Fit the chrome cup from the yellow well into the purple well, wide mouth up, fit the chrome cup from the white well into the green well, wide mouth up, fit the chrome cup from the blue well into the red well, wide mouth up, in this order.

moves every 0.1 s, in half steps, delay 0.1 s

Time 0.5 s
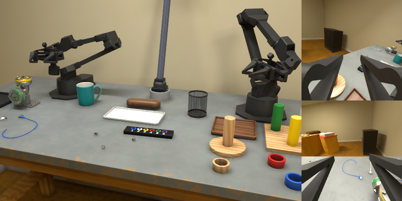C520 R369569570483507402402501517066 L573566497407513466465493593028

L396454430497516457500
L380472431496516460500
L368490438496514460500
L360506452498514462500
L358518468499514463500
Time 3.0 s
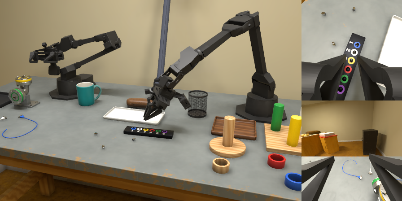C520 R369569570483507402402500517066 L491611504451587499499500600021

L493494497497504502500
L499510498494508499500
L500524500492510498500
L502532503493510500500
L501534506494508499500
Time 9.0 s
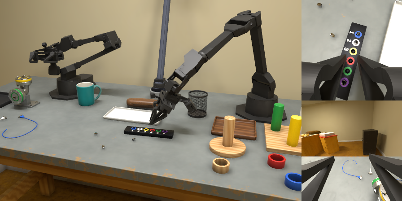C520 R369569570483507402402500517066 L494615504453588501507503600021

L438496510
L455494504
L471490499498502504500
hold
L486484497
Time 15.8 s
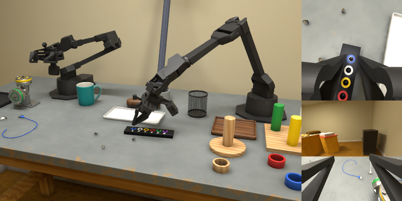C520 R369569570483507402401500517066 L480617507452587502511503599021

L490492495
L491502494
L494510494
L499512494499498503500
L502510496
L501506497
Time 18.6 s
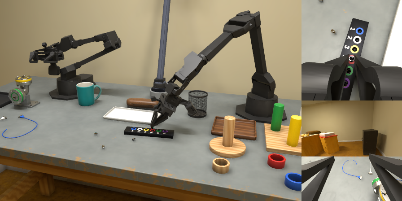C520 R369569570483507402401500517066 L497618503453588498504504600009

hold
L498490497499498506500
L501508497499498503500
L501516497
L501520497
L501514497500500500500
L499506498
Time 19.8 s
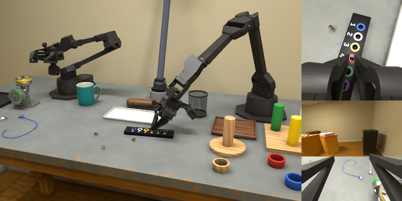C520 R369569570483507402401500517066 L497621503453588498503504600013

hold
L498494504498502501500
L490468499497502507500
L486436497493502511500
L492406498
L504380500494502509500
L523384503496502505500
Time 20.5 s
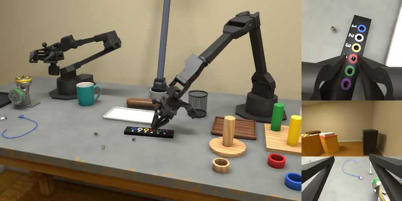C520 R369569570483507402401500517066 L497618502452588498503504600021

L535404504497502502500
L531430500
hold
L509470499
hold
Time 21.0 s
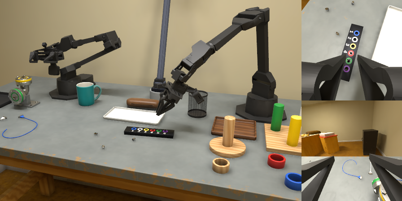C520 R369569570483507402401500517066 L503606504453588498504505600021

hold
L499472498
hold
hold
hold
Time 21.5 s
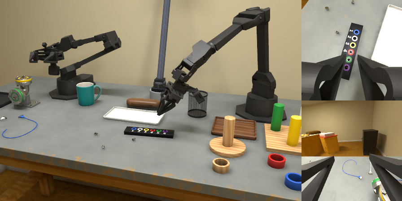C520 R369569570483506402401500517066 L503606504453588498504504600021

hold
hold
hold
hold
hold
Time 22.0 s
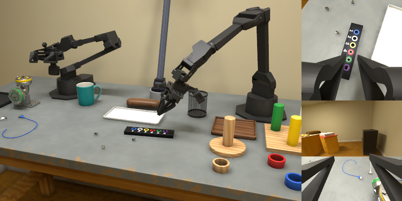C520 R369569570483506402401500517066 L503606504453588498504504600021

done
